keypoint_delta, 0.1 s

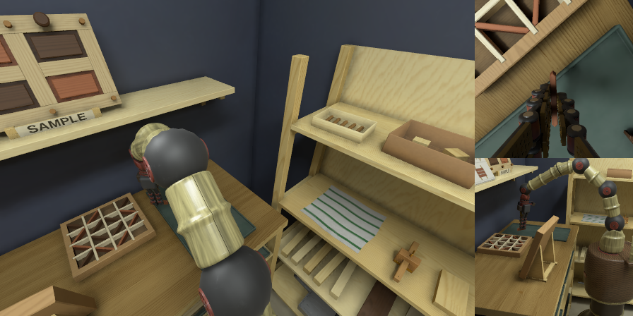R -337 688 646, -5 99 11, -6 -11 99, 7. Base. Camera 774, 0 59 81, 100 0 0

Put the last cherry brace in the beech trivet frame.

R438501481496499499500501486 B500500500
